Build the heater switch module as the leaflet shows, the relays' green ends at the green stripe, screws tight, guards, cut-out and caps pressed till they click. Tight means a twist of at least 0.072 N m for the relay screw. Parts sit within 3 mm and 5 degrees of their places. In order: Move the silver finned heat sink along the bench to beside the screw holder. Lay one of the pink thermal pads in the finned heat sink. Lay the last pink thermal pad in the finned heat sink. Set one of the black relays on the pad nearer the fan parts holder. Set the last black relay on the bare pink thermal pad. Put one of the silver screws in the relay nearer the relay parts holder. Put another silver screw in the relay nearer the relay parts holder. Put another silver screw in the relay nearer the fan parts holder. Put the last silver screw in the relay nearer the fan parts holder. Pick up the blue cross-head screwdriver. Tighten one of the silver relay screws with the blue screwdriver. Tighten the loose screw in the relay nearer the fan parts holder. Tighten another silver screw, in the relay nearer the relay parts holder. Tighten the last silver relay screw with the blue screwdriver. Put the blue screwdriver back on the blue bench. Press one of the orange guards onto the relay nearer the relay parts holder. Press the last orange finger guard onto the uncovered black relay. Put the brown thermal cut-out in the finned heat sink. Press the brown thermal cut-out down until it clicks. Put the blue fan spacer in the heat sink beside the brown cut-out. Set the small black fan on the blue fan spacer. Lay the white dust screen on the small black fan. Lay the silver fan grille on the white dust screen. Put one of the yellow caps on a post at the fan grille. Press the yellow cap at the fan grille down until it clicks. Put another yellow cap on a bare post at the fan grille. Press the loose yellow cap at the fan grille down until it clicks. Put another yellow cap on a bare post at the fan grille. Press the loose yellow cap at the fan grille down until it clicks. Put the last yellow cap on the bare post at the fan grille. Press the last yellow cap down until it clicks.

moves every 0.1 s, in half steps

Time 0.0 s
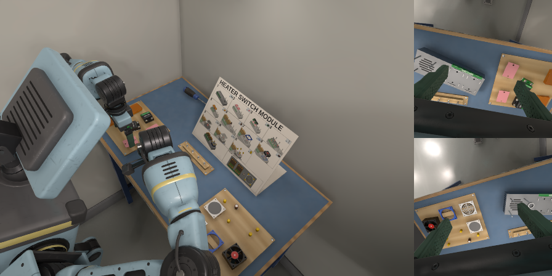C550 R475684357499600499440500580110e499641285 L432693415500600500440499580110e374656462

hold
B501498500
B502494501
B504489502
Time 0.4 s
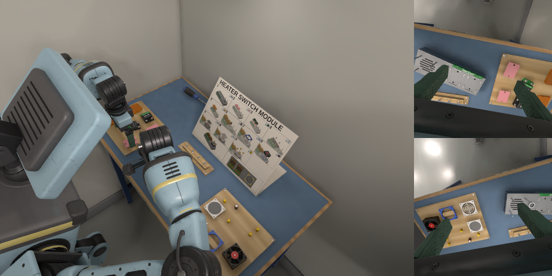C550 R475684356500600499440500580110e500641285 L432693415500600500440500580110e375656461

B506483503
B508477504
B509473505
B510470505
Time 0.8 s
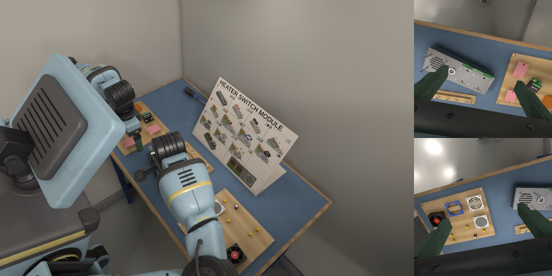C550 R485684351500600499438500579110e509641281 L441693409500600500439499579110e382656456

B512467506
B513465506
B513464506
B512465506
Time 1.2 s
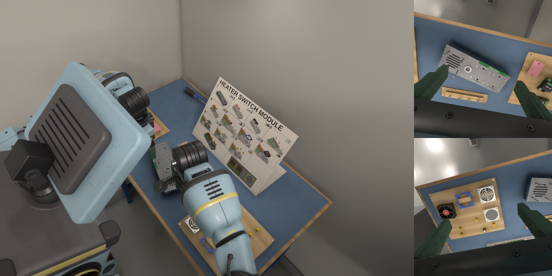C550 R498684344499600499437500578110e523641274 L453693401499600500437499578110e393656447

B511466506
B511468505
B510471505
B509476504
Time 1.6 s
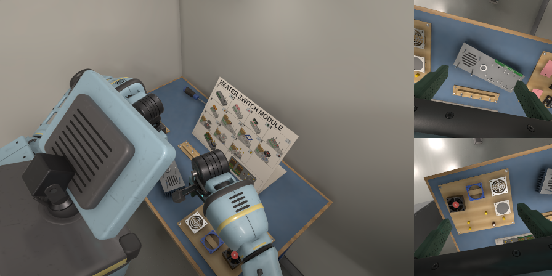C550 R510684338499600499436500577110e536641269 L464693394499600500436499577110e403656439

B507480504
B505485503
B503491502
hold
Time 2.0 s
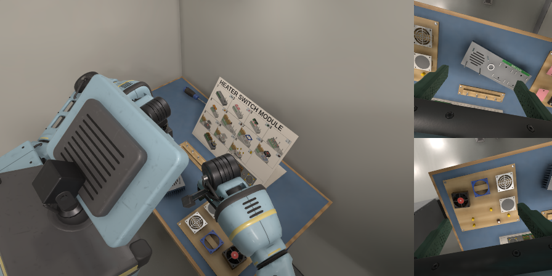C550 R515684336499600499435500576110e543641266 L468693392499600501435499576110e408656436

hold
hold
hold
hold
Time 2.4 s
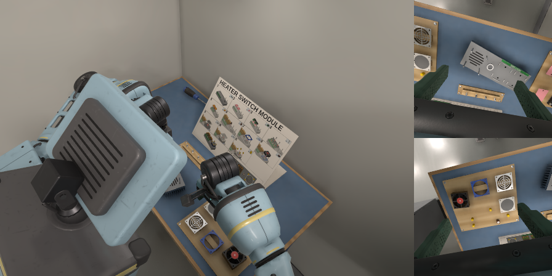C550 R514684336500600499435500576110e543641266 L468693392500600500435499576110e408656436

L501504502500510500496
L499510507500522500500
L499518514500540500500
L500524521500556500500
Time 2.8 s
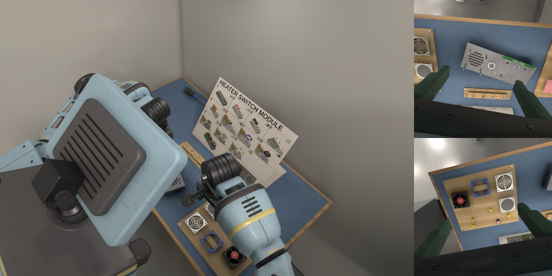C550 R514684336500600499435500576110e543641266 L468695394500600500454500589106e407659436

L499528523500564500500
L499530523500568500500
L499530523500568500500e485520506
L499528523502568499500
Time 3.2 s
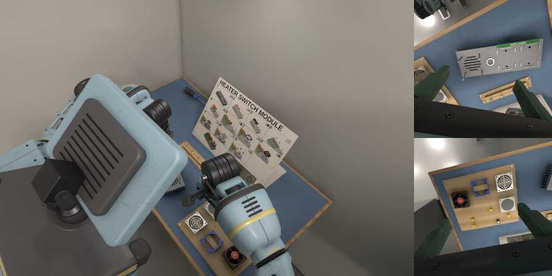C550 R514684336500600499435500576110e543641266 L468702399499600500503500600106e404664438

L499528523502568499500
L499530523500568500500
L499530523500568500500
L499530523500570500500
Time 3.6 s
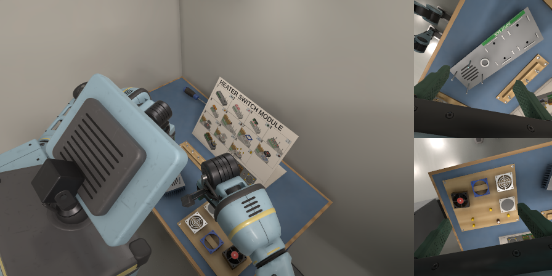C550 R514684336499600499435500576110e543641266 L467708404500600500552500585106e401669439

L499530523500568500500e484514504
L501534522502566499500e486514503
L500548521502566499500e481522503
L499558519500558500500
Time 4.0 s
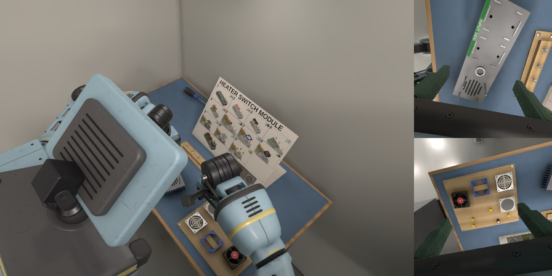C550 R514684336500600499435500576110e543641266 L467717409500600500587500550106e398673439

L498556513500538500500
L498544505
L500522500
L500506500500500500500
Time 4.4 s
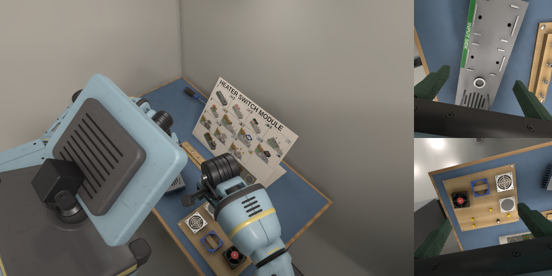C550 R514684336500600499435500576110e543641266 L467725410500600500592500540106e397678439

hold
L500500500
L500502500
L500516500
L498532501
L498546501
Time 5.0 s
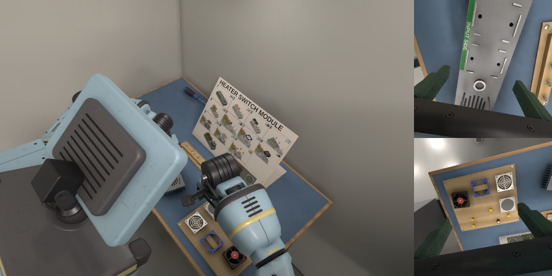C550 R514684336500600499435500576110e543641266 L467729410500600500592500540106e396679439

L498554501
L500550500
L500538500
L500520500
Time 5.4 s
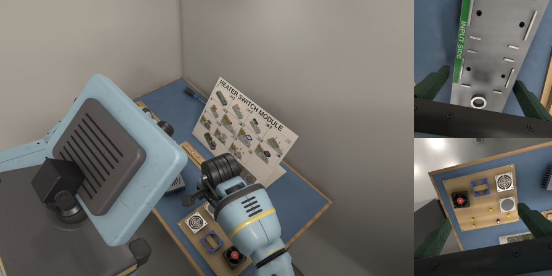C550 R514684336500600499435500576110e543641266 L467739410500600500592500540106e396684439

L500508500
hold
hold
L500498500500500500460
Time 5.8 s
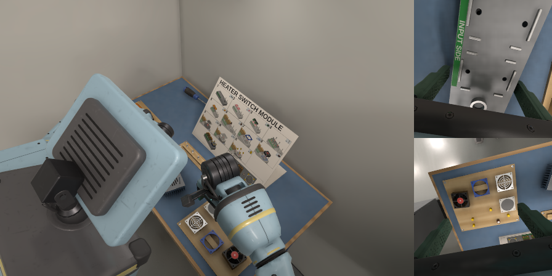C550 R514684336500600499435500576110e543641266 L467740410500600500592500540106e396685438

L500498500500500500460
L500500500500500500460
L500500500500500500460
L500498500499500498490
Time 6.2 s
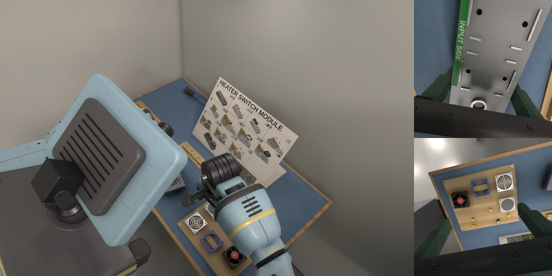C550 R514684336500600499435500576110e543641266 L467740410500600500592500540084e396685438

L500484500499500498490
L504466500500498500490e506478503
L522436495501492497500
L543416483500486500500
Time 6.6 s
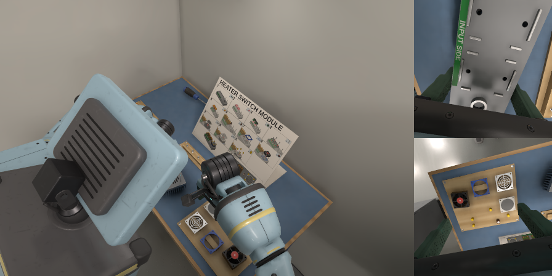C550 R514684336499600499435500576110e543641266 L468734410500600500591500542084e397682439

L576434472500476500500
L600474466500466500500
L590520469500470500500
L564544476501480497500
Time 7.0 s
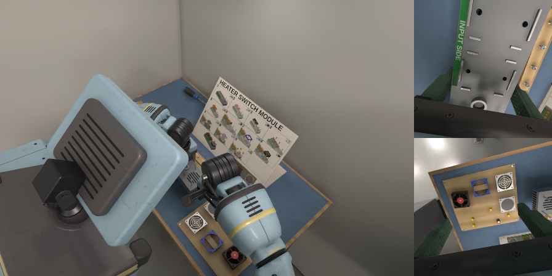C550 R514684336500600499435500576110e543641266 L485727405499600500581501559084e416680433

L530550488501490497500
L508538498e506516494
L500528500e499510498
L499518498500500500500e499508498
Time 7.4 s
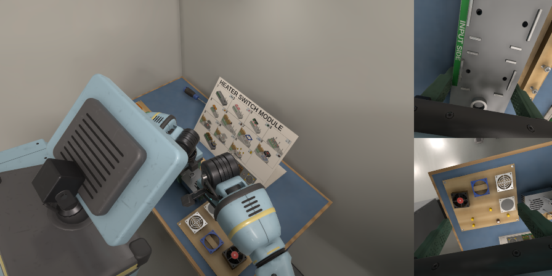C550 R514684336500600499435500576110e543641266 L491739403500600500577500564084e419685431

L499506498e500502500
hold
hold
hold
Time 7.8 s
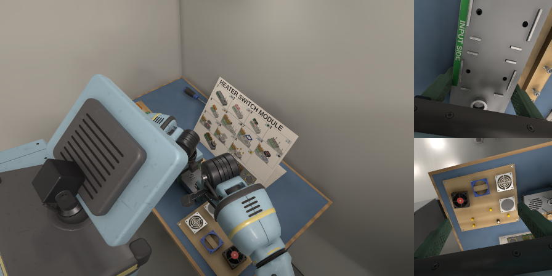C550 R514684336499600499435500576110e543641266 L491740402500600500577500564084e419685431

L499508498500500500518
hold
hold
hold
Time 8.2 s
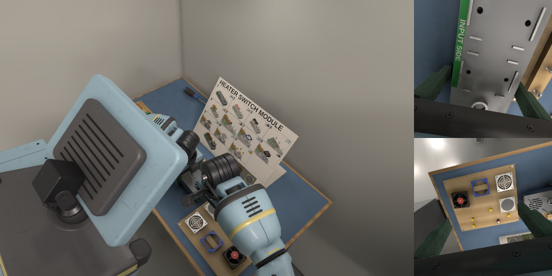C550 R514684336499600499435500576110e543641266 L491741402500600500577500564102e419686431

L498492501
L498476501
L500448500
L500416500
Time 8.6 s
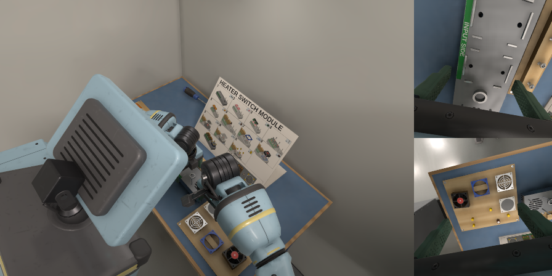C550 R514684336499600499435500576110e543641266 L490733402500600500577500564102e419683432

L494402510500494500500e499446507
L482410526500482500500
L465438549500464500500
L449478574500448500500
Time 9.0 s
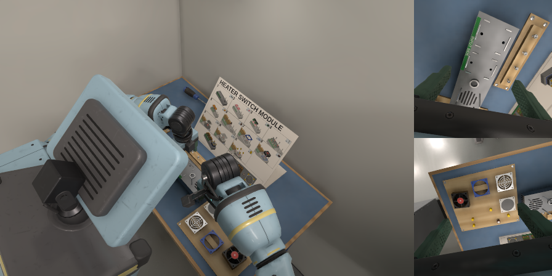C550 R514684336499600499435500576110e543641266 L485716410501600500563499578102e415674434

L439508588498438501460
L436516592498434501460
L436516592500434500460e420502517
L436516592500434500473e424500512
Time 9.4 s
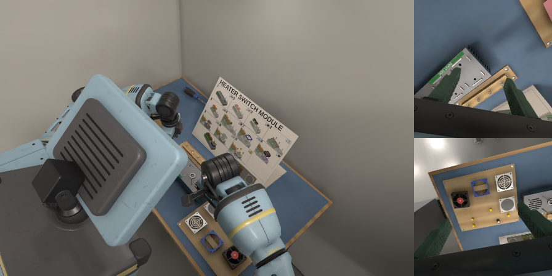C550 R514684336500600499435500576110e543641266 L471719430501600500518500598065e397675439

L436516592500436500500e427502508
L436518592500436500500e434504504
L436516592500434500500e439502501
L436516592500434500500e447502499
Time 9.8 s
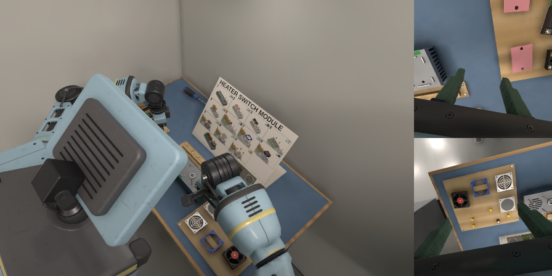C550 R514684336500600499435500576110e543641266 L459722448501600500474500597060e382676440

L438520587501438502500e455506497
L444526581500442500500e464506497
L459532562500458500500e476508497
L480536529500480500500e487510498
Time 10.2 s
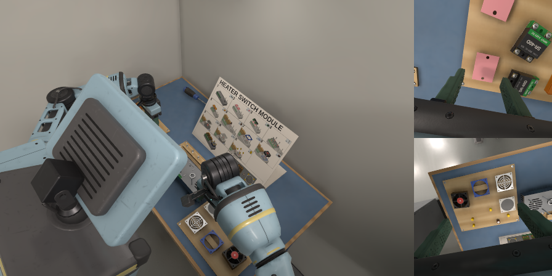C550 R514684336499600499435500576110e543641266 L446729465500600500436500577060e374677440

L497528506e497506499
L500514500
hold
hold
hold
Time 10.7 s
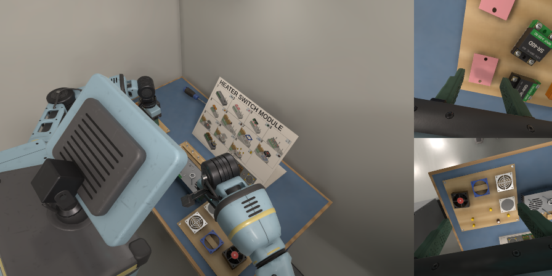C550 R514684336500600499435500576110e543641266 L446732465500600500436500577060e374678440

L502514499
L502530499
L502536499
L500532500
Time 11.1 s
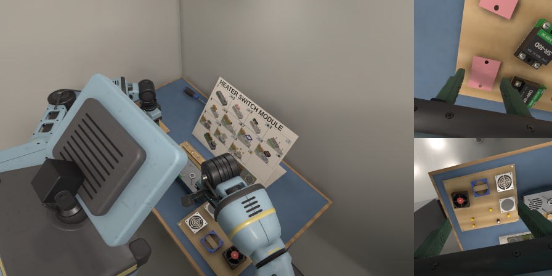C550 R514684336500600499435500576110e543641266 L446737465500600500436500577060e374680439

L500520500
hold
hold
hold
L500500500500500500483
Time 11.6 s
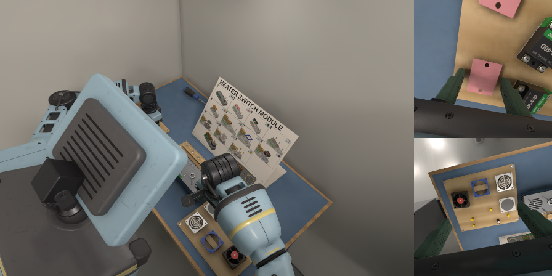C550 R514684336500600499435500576110e543641266 L447739465500600500436500577060e374681439

hold
hold
hold
L500492500
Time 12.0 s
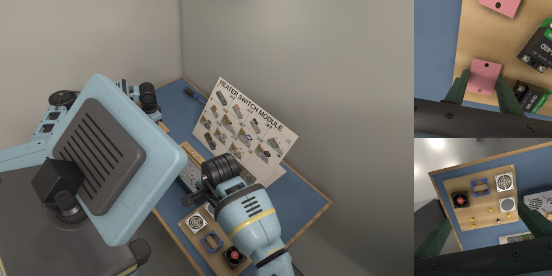C550 R514684336500600499435500576110e543641266 L446739465500600500436500577045e374681439

L499478498
L511466483
L531460456
L551464431
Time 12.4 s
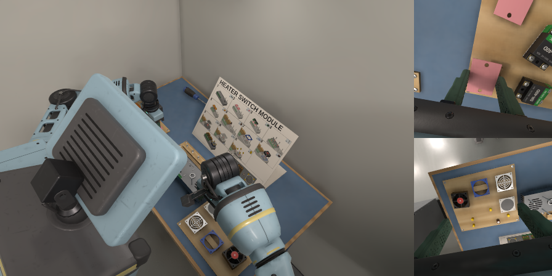C550 R514684336500600499435500576110e543641266 L451732459501600500436500577045e375679440

L560476414e546494504
L567484406e557496503
L567486402498500501500e562498500
L565486403
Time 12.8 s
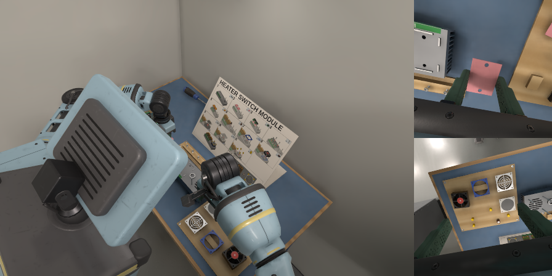C550 R514684336500600499435500576110e543641266 L465728438500600500436500577045e387679440

L566488404
L568488403
L568486403
L564490408e578498480
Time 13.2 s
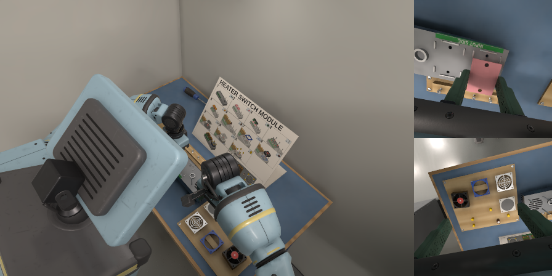C550 R514684336500600499435500576110e543641266 L480726418500600500436500577045e404680438

L558498415e576496476
L544508435
L521524468
L505524493
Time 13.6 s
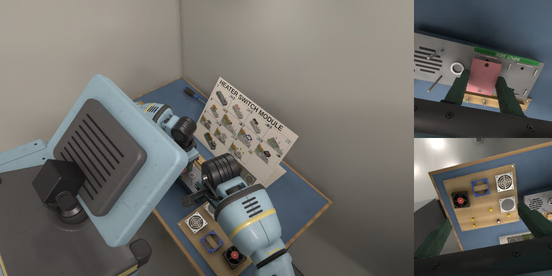C550 R514684336499600499435500576110e543641266 L488728406500600500436500577045e416680434

hold
hold
L500500500
hold
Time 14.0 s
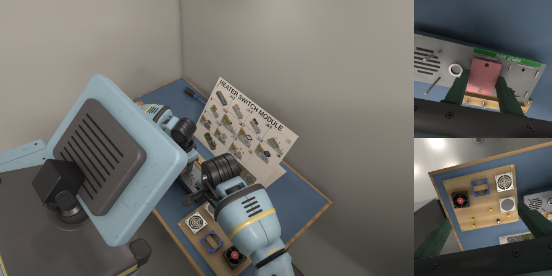C550 R514684336500600499435500576110e543641266 L487729406500600500436500577045e416681434

L500502500501500502500
L498506501502500508500
L497508499504500511500
L496508500504500511500
